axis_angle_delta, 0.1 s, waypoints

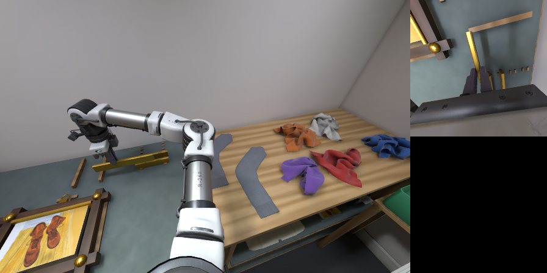R 756 205 958, 0 -1 -100, 100 0 0, 9. Base. Camera 252 -25 1425, 74 -23 -64, -30 -96 0

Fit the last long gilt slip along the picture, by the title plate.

position: -5.7 4.9 0.0; rotation: -0.92 0.36 -0.15 0.5; gripper: 0.0
base: 0.0 0.0 0.0
